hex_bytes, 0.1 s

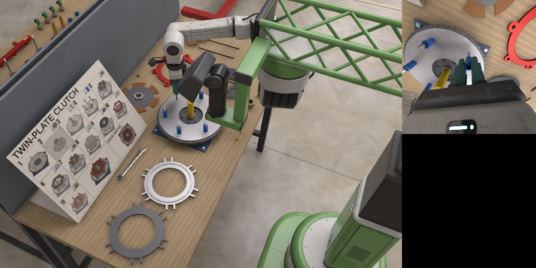R -99 1137 1132, 0 100 -1, -10 1 100, 16. Base. Camera 1250, 0 79 62, 100 0 0

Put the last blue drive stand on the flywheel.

8007FF86C800800800FEA800800800
